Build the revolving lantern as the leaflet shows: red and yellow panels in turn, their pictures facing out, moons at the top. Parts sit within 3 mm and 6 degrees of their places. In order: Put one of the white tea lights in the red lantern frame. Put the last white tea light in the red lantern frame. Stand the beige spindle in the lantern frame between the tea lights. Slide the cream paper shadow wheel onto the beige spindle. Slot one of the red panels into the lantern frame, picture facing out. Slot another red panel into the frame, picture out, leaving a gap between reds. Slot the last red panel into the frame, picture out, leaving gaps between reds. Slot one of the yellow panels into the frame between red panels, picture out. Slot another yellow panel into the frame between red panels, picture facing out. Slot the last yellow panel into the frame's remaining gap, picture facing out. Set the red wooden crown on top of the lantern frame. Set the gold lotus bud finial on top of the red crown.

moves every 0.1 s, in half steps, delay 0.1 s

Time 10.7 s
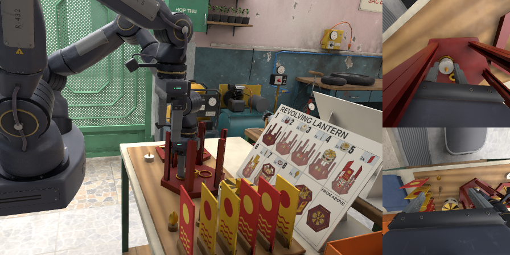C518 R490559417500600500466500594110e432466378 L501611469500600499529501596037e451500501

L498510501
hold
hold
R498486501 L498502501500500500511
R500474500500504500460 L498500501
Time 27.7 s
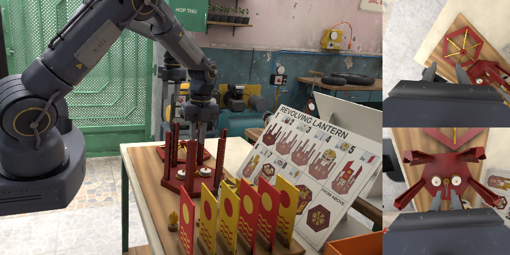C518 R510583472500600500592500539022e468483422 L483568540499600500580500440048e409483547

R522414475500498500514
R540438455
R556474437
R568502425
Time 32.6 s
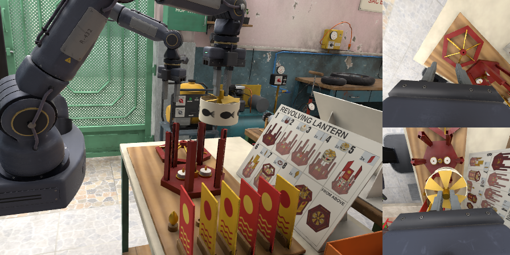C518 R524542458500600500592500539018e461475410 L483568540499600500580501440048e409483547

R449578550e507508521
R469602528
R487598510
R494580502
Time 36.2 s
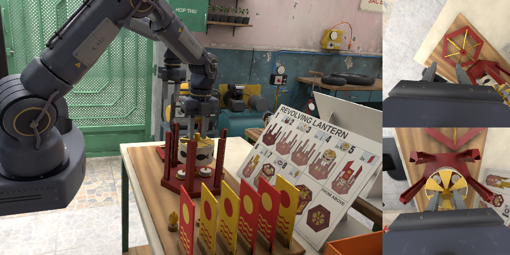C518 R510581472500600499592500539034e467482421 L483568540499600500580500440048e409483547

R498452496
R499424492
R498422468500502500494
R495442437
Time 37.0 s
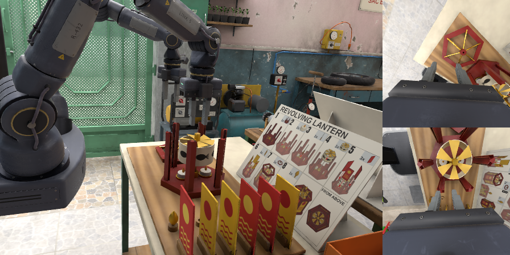C518 R509564450501600499593500538028e457472404 L483568540499600500580500440048e409483547

R493502371500504500500
R492502373
R492502369
R493504371501502502500
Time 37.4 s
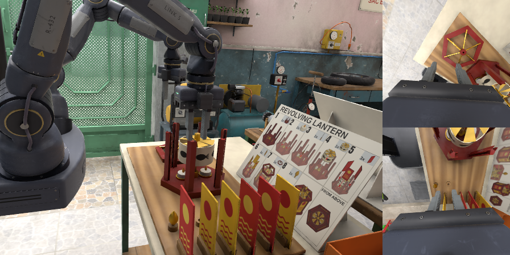C518 R508565426501600500593500536028e449469389 L483568540499600500580500440048e409483547

R492504369
R492504373498504501500
R494514388
R495536411
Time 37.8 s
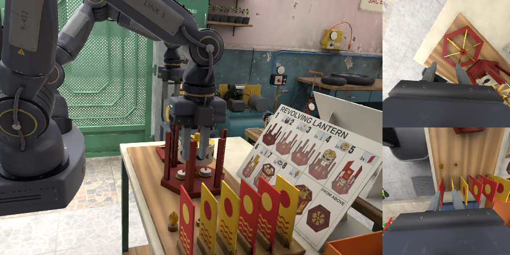C518 R506566395500600500594500534028e441467381 L483568540499600500580500440048e409483547

R496548439
R496546471
R497530493
hold
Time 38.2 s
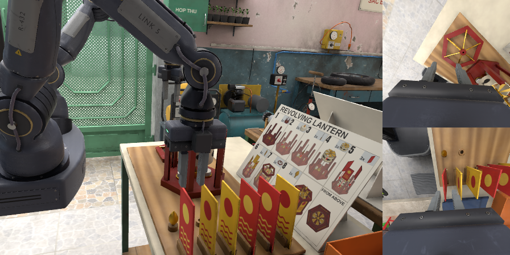C518 R505575384499600500594501534028e443469379 L483568540499600500580501440048e409483547

R497500499
hold
hold
hold
R498508501
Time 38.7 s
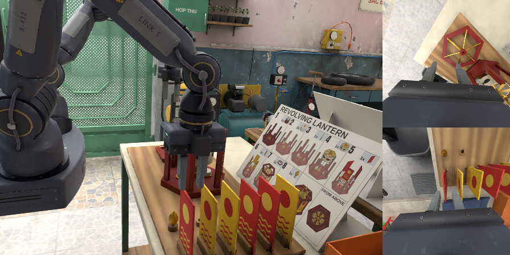C518 R505576384500600499594501534028e444469379 L483568540499600500580501440048e409483547

R498520501
R497534499
R497544499
R497538499
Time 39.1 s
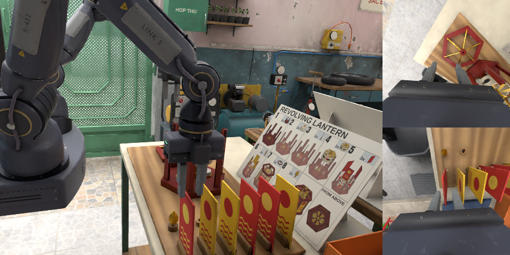C518 R505581384500600499594501534028e447470380 L483568540499600500580501440048e409483547

R497526499
R497512499
hold
hold
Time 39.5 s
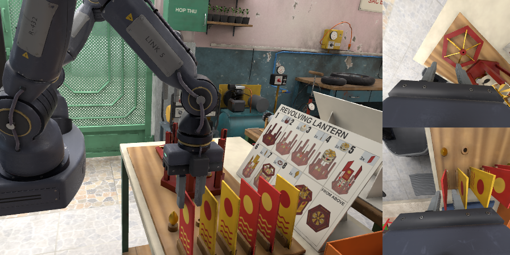C518 R505587384500600499594501534028e451472380 L483568540499600500580501440048e409483547

R498498501502498499472
hold
R498498501500500500500
hold
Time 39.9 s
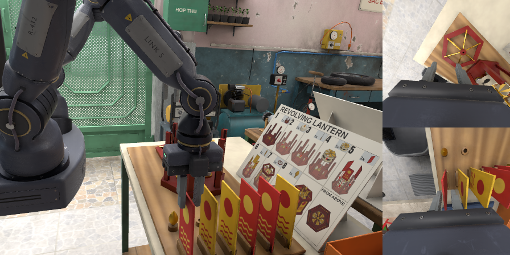C518 R505587384500600500594500535015e450472380 L483568540499600500580501440048e409483547

hold
hold
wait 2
R497484499
R497464499
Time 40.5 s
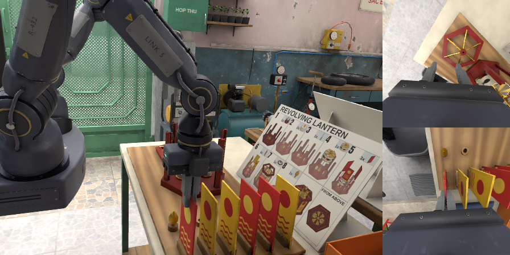C518 R505587384500600500594500534003e451472380 L483568540499600500580501440048e409483547

R498432501
R497404508500498500500
R495390530500494500500
R491396556500488500500
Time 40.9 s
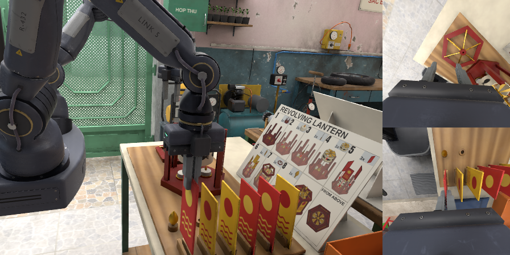C518 R505573385500600500594500535003e442468379 L483568540499600500580501440048e409483547

R488410585500482500500
R485432602500478500500
R484442615501476502500
R482446621501476502500
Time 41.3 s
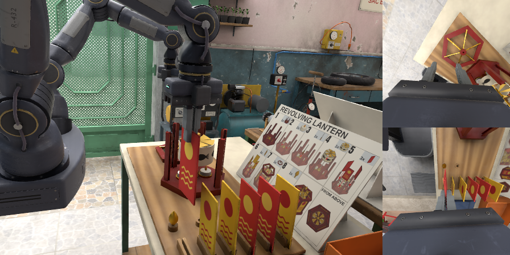C518 R503554401501600500589500546003e434466379 L483568540499600500580501440048e409483547

R483450618500476500500
R482450616500474500500
R482448616500474500500
R483448618502476499500
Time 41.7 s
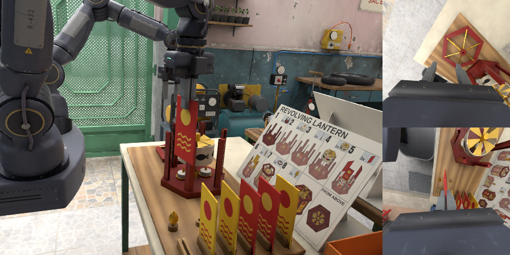C518 R500543426500600499579500561003e437466383 L483568540499600500580501440048e409483547

R483454609502478499500
R483462598501478502500
R487490573501484502500
R493520544502490499500
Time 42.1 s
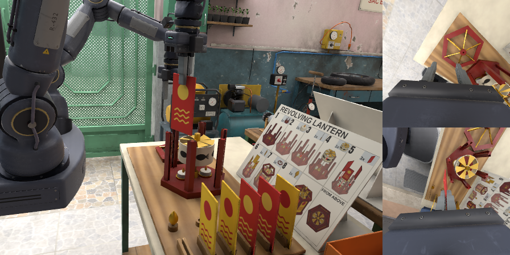C518 R497534447500600499569500572003e444466393 L483568540499600500580501440048e409483547

R495530519
R497526503
hold
R499504498
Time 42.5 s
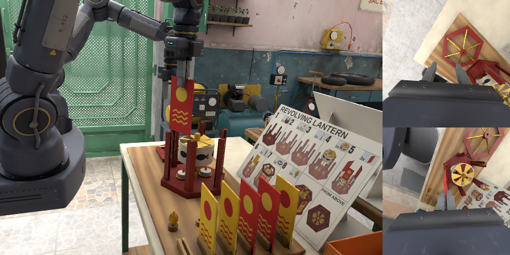C518 R496538456500600500564500577003e447467396 L483568540499600500580500440048e409483547

hold
hold
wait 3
R498506496
R498514496
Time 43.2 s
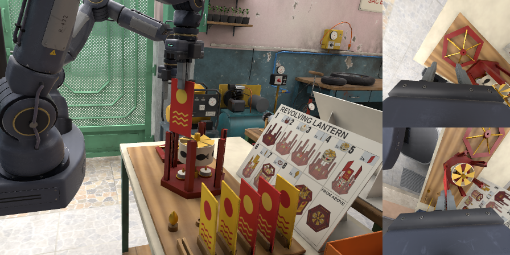C518 R496539456500600500564500577003e447467396 L483568540499600500580500440048e409483547

R498522496
R499530498498502501500
R499548498
R499570498500500500500e522510506
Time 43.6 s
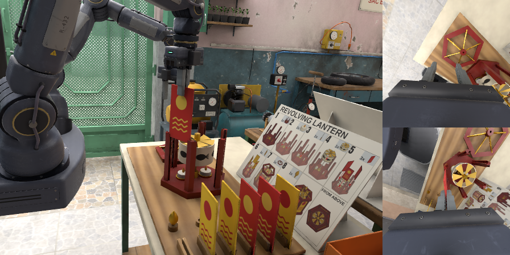C518 R497545456500600499565501576003e448467397 L483568540499600500580500440048e409483547

R498584496e527514508
R497594497
R497596499
R497592499
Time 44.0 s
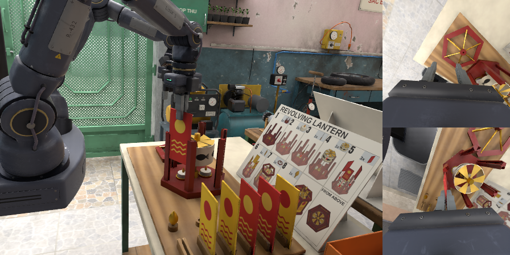C518 R496564456500600499564501577003e453470399 L483568540499600500580500440048e409483547

R499578498
R497560499
R497540499
R499526498
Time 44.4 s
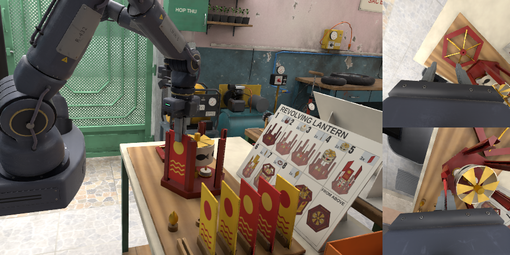C518 R496580456500600500564500576003e459474404 L483568540499600500580500440048e409483547

R499510498
hold
hold
R497502499500500500517
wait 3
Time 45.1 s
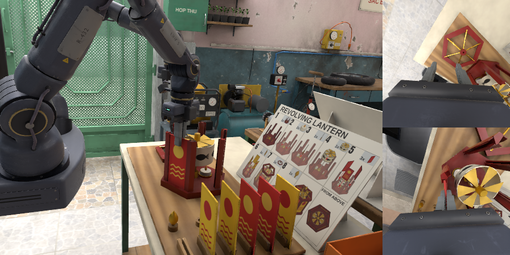C518 R497581456500600500564500576003e461475405 L483568540499600500580500440048e409483547

hold
hold
R499490498
R499478498
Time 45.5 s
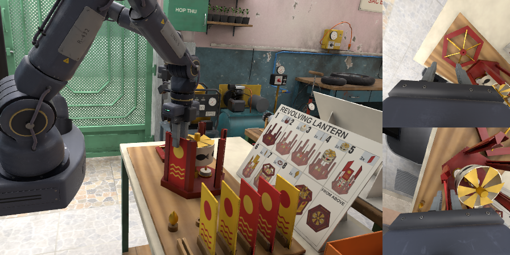C518 R496582456500600500564500576020e461475405 L483568540499600500580500440048e409483547

R499456498
R499432498
R506422489500502500508
R519426473500508500500
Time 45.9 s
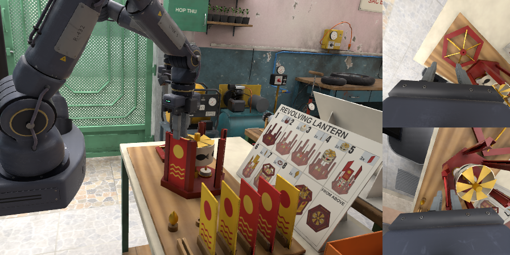C518 R497576455500600500564500576020e457472403 L483568540499600500580500440048e409483547

R535452450500514500500
R554478427500518500500
R565496412500522500500
R568504408500524500500
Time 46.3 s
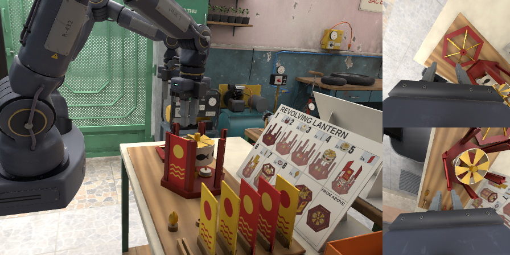C518 R504563446500600500571500570028e453470396 L483568540499600500580500440048e409483547

R569506406500524500500
R571506405498524501500e526518478
R569506408499524498500
R572506404499524498500
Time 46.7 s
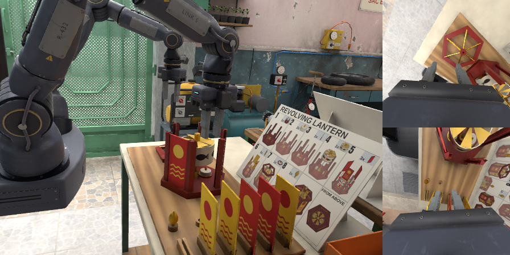C518 R519564426499600500582501557028e456473391 L483568540500600500580500440048e409483547

R569508406500524500500
R569510408500524500500
R557522424499520498500
R542540441499514498500
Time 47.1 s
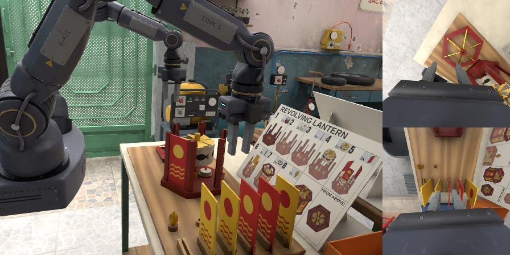C518 R534566406499600500591501541028e463478388 L483568540500600500580500440048e409483547

R525548466499508498500
R510540483
R500524496
R498510501
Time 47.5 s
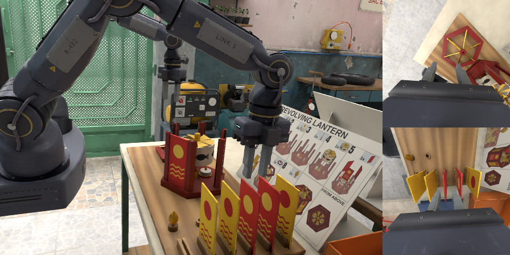C518 R541575397500600500594500534028e470483387 L483568540499600500580501440048e409483547

hold
R498498501500502500500
hold
R497498499500500500500
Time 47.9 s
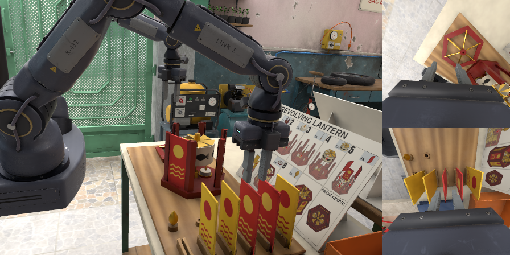C518 R541576397500600500594500534028e470484387 L483568540499600500580501440048e409483547

hold
hold
R498498501
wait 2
R496498502
hold
R498498501
